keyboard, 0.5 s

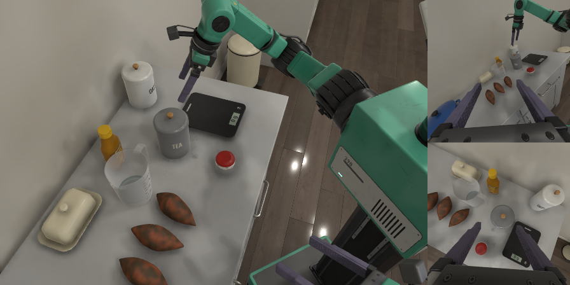R -87 626 687, -42 91 -1, -3 0 100, 80. L 140 549 196, -67 33 67, 75 29 60, 80. Camera 920, 0 79 62, 100 0 0

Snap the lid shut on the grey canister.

esc
